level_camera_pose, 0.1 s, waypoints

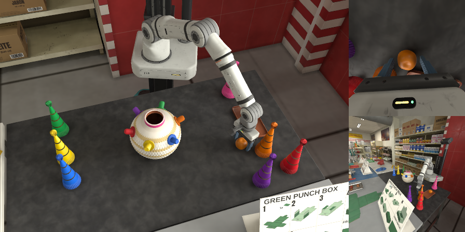R 326 1262 817, 1 100 -1, -59 1 81, 71. Base. Camera 1290, 1 79 61, 100 -1 0
R581816454501600499441501581071 B500500500

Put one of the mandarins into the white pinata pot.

R581816454500600500441500581070
